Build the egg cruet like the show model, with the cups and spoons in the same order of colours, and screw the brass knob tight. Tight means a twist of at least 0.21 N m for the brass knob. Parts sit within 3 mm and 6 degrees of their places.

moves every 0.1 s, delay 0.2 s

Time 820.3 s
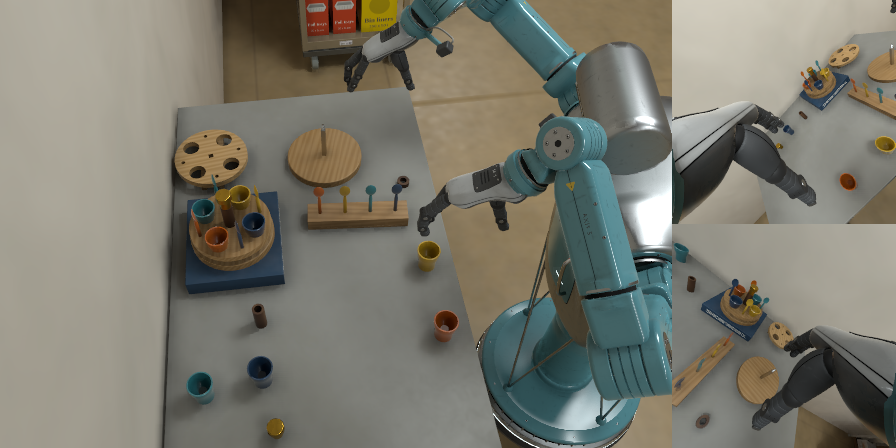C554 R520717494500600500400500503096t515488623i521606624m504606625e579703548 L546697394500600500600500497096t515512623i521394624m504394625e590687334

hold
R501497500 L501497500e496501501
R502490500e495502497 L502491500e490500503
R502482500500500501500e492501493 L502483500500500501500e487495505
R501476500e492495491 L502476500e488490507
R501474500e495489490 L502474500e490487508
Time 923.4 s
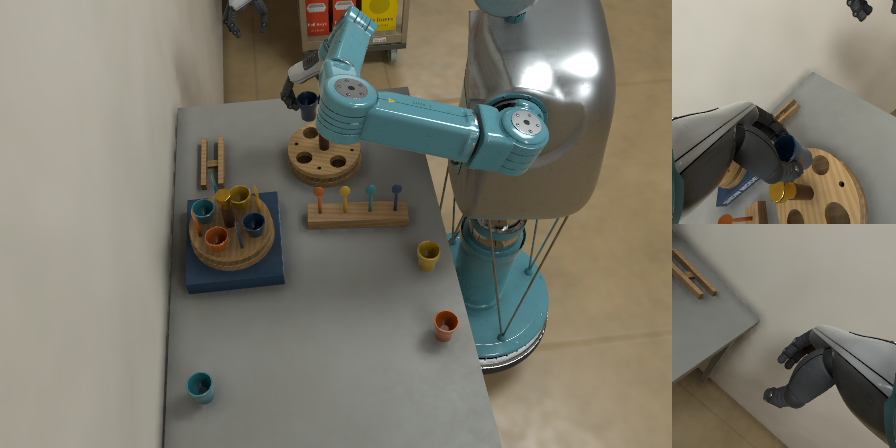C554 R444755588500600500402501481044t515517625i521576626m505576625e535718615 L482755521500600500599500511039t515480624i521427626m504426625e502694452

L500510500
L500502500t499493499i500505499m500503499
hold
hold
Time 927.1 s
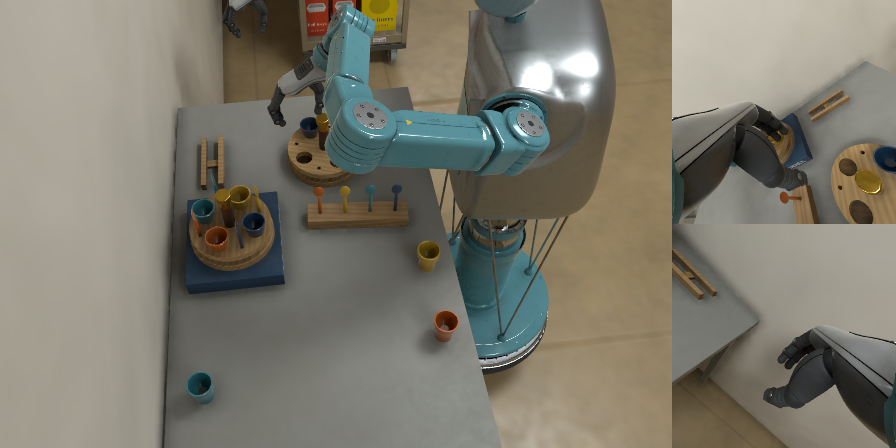C554 R444754588500600500402500481044t515517625i521576626m505576625e535718615 L478733486498600499595502531063t515492624i521414626m504414625e509682422

L488508447500494499500
L488510447500494500500
L488511448500494500500e523512464
L487513449500494500500
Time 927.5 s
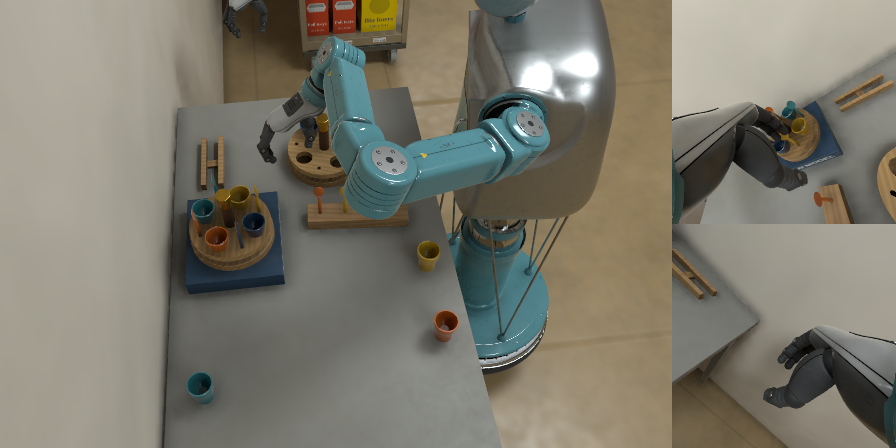C554 R444755588500600500402500481044t515517625i521576626m505576625e535718615 L473736464499600499592501539063t515492624i521414626m504414625e517688403

L485513449500494500500
L485515449500494500500
L484515449500495500500
L484515449499495500500
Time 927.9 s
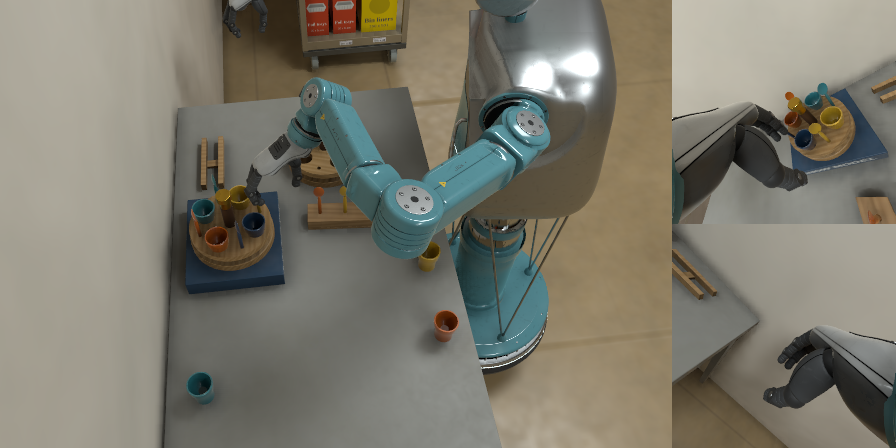C554 R444755588500600500402500481044t515517625i521576626m505576625e535718615 L467741443500600500588500547063t515492624i521414626m504414625e526694391

L483514450499494500500e517509485
L482514450500494501500e516508488
L481514450500494501500e512508491
L482515450500494500500e508507494
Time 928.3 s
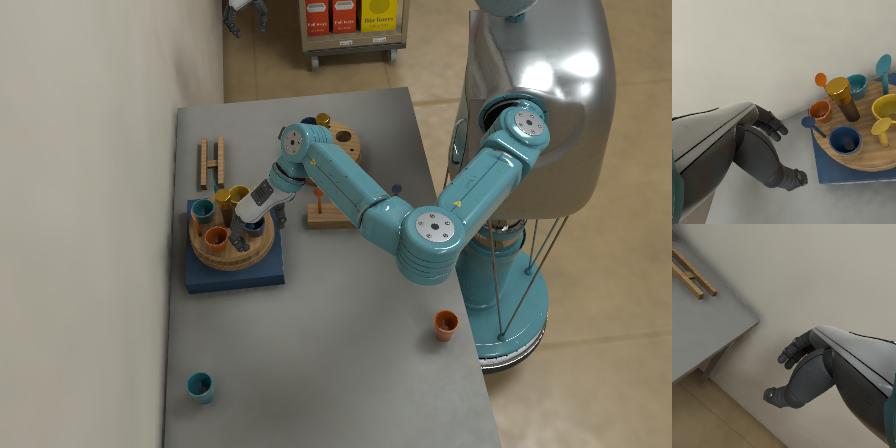C554 R444755588501600500402501481044t515517625i521576626m505576625e535718615 L459748421500600499584500554063t515492624i521414626m504414625e534699384

L481515451500494500500
L480515451500494501500
L480515452500494501500
L479515452500494501500
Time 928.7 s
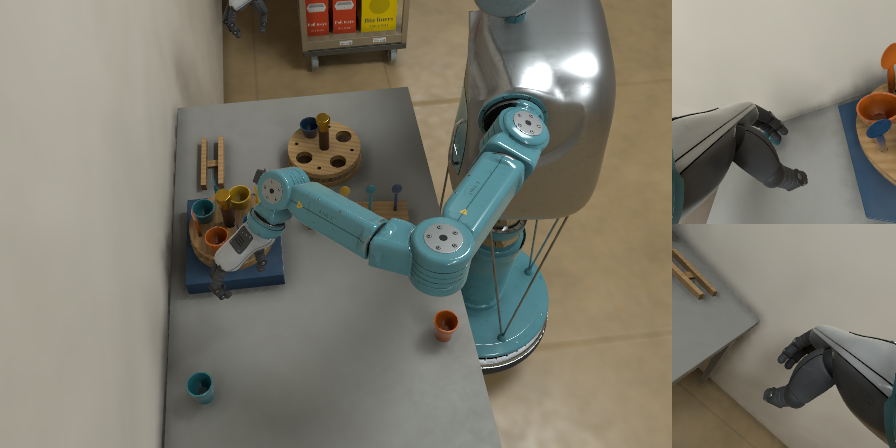C554 R444755588500600500402500481044t515517625i521576626m505576625e535718615 L451754401500600500579500561063t515492624i521414626m504414625e536702382

L478515453500494501500
L478516453500495500500
L479516455500495500500e483504512
L480515460500495501500e481505514
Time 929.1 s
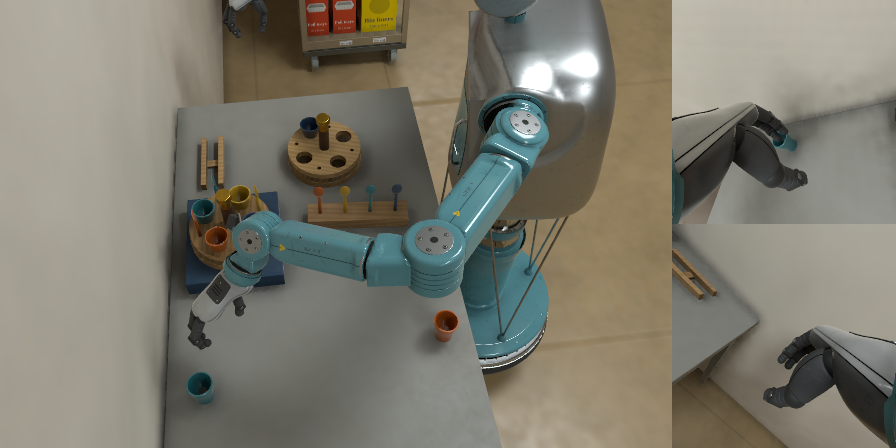C554 R444755588500600500402500481044t515517625i521576626m505576625e535718615 L442761380501600500574499567063t515492624i521414626m504414625e533704384

L482514467499495501500e480505517
L487514476499496501500e481507515
L490511485e487508512
L495507492500499501500
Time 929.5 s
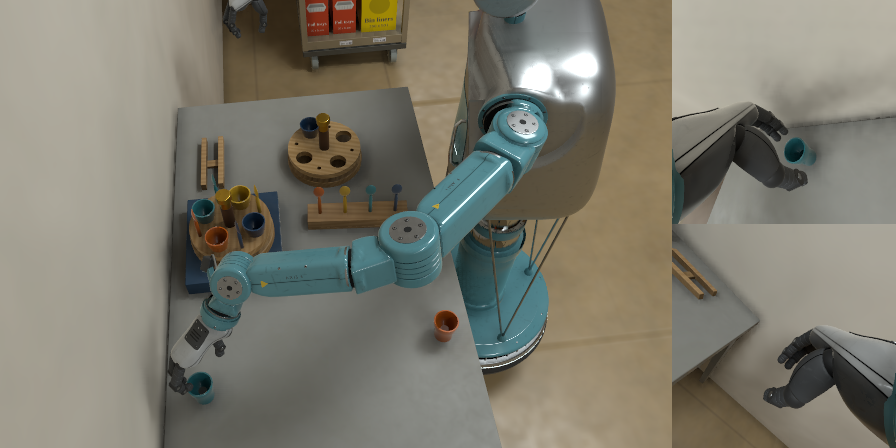C554 R443754588500600500402500481044t515517625i521576626m505576625e535718615 L435767366501600500569500572063t515492624i521414626m504414625e525707390

L498503498
hold
hold
hold
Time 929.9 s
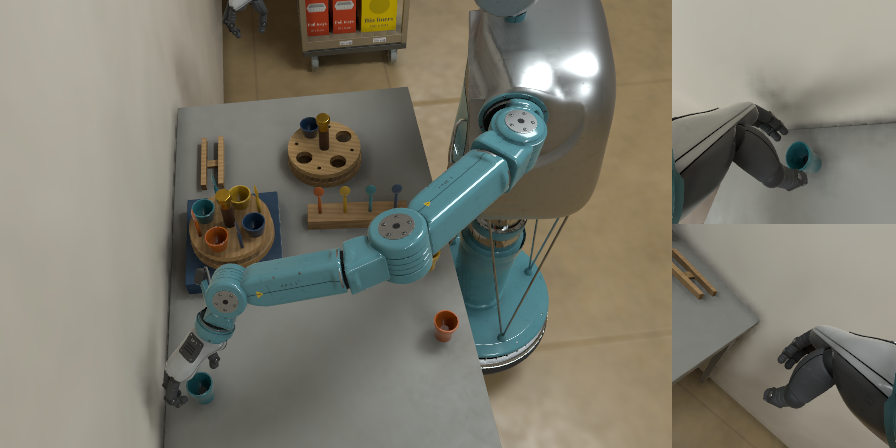C554 R444755588500600500402500481044t515517625i521576626m505576625e535718615 L434769364500600500569500573063t515492624i521414626m504414625e523708392

L499509500
L499518500
L499522501
L500519500
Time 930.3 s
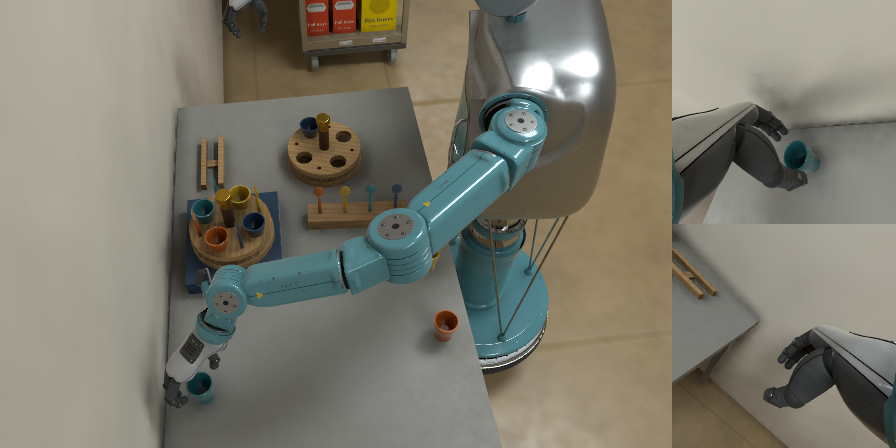C554 R444755588500600500402500481044t515517625i521576626m505576625e535718615 L434772364500600500569500573063t515492624i521414626m504414625e522710393

L500511500
L500504500
hold
hold
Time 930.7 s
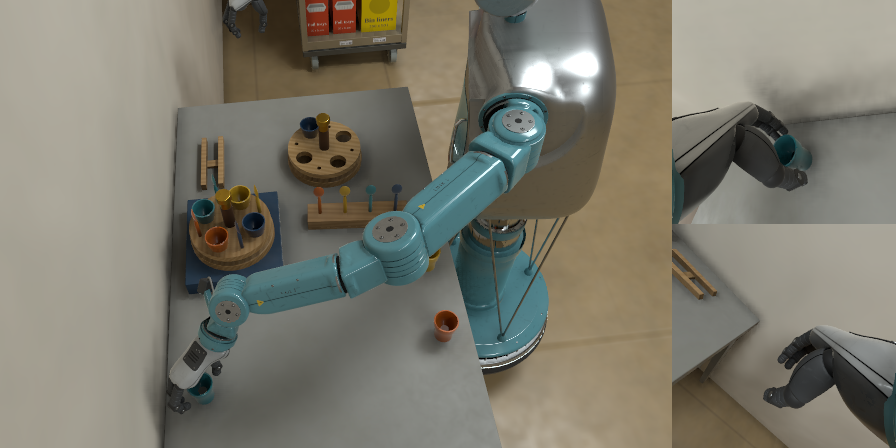C554 R444755588500600500402500481044t515517625i521576626m505576625e535718615 L434777364500600500569500573063t515492624i521414626m504414625e521712394

hold
Lt500493500i500505500m501505500
Lt500488500i500510500m501511500
Lt500487500i500511500m500512500
Lt500499500i500504500m500503500
Lt501497500i500502500m500499500
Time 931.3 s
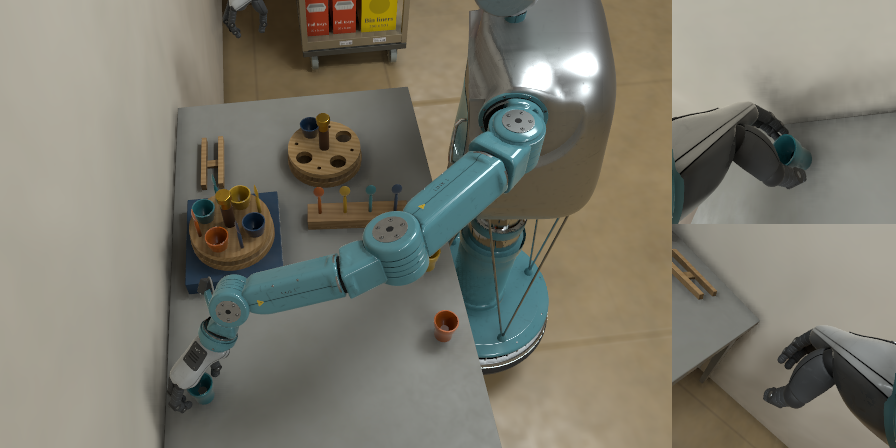C554 R444755588500600500402500481044t515517625i521576626m505576625e535718615 L434777364500600500569500573048t515484625i521421626m504422625e522712394

Lt501492499i500505499m500502500
L501495502i500505499
L502487505i500505499m500504499
L506481514500501500500t500493499i500505499m500504499
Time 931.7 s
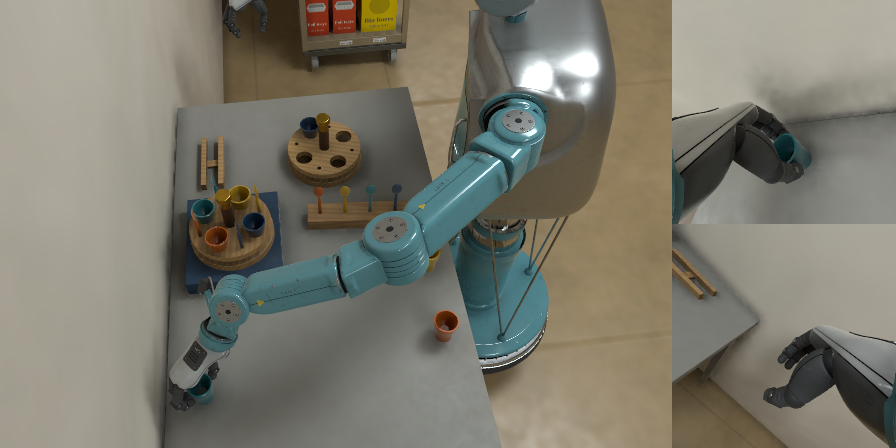C554 R444755588500600500402500481044t515517625i521576626m505576625e535718615 L434777364500600500569500573040t515479624i521425625m504424625e522712393

L512479526500502500500
L517480536500503500500t500492499
L520480543500503499500e520486485
L522480548501503499500e517488488
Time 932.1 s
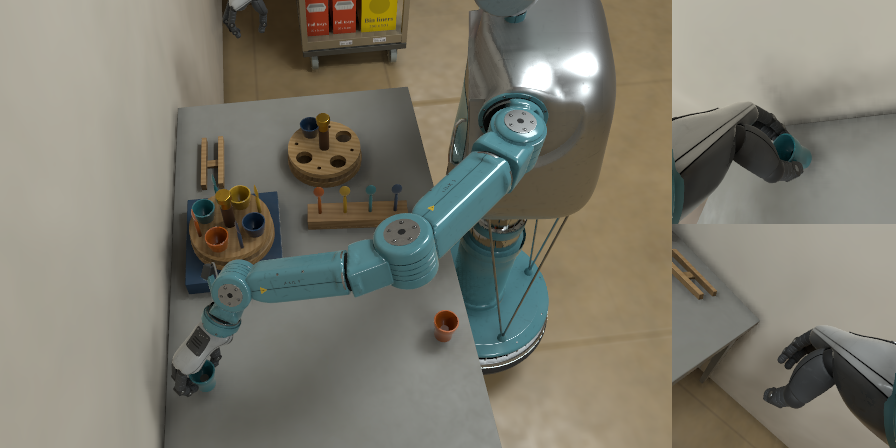C554 R444755588500600500402500481044t515517625i521576626m505576625e535718615 L437770372500600500570501571039t515480624i521426625m504426625e529707387

L523480550501504499500e513492491
L523481550501504499500e510493494
L523482549500503499500e504493498
L523482550500503499500e501492500
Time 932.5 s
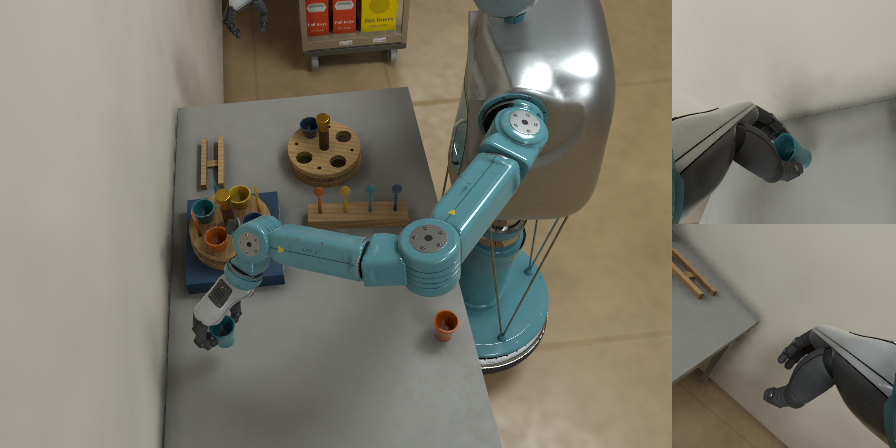C554 R444755588501600500402501481044t515517625i521576626m505576625e535718615 L447761391500600500574501568039t515479625i521426625m504426625e535703383

L522483550501504499500
L522483550501504499500
L523483550500503499500
L523483551500503500500
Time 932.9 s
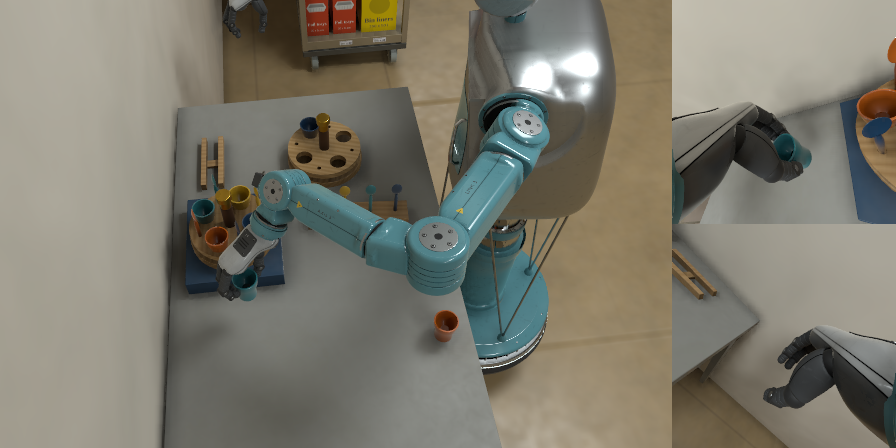C554 R444755588501600500402501481044t515517625i521576626m505576625e535718615 L456754411500600500577500564039t515479625i521426625m504426625e534701383

L523484551501504499500e485488512
L523484551501504499500e482485516
L523485551500503499500e480484520
L523486551500503499500
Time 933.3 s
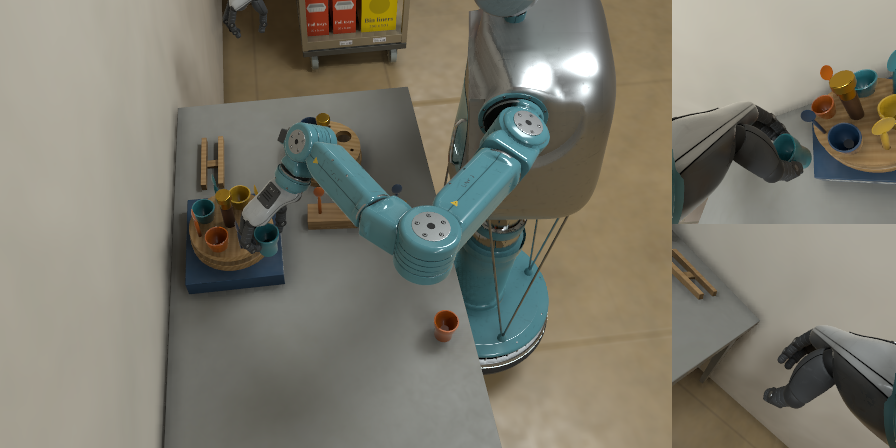C554 R444755588501600500402501481044t515517625i521576626m505576625e535718615 L466747432499600500580500560039t515479625i521426625m504426625e529696388

L523488551500504499500
L523489551500504499500
L524491551500504499500e476484536
L524494552500503499500e479474542
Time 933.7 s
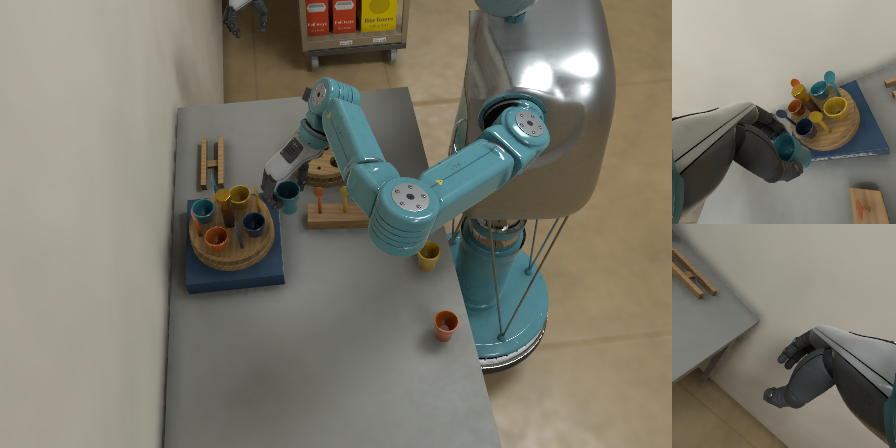C554 R444755588501600500402501481044t515517625i521576626m505576625e535718615 L476742453499600500583501556039t515479625i521426625m504426625e519690399

L523497552500503500500e484466547
L523502551500503500500e485474549
L523508550501504499500e487482551
L522517547501504499500e489487552
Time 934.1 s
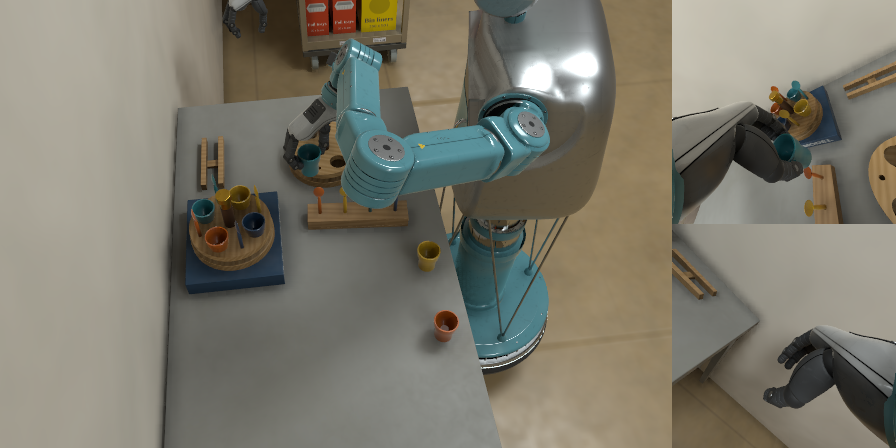C554 R444755588501600500402501481044t515517625i521576626m505576625e535718615 L486740475499600499585501552039t515479625i521426625m504426625e512679419

L520526543500503500500e488498551
L516534534500503500500e487512542
L510538523501503500500e488521530
L506536513501503500500e491520520
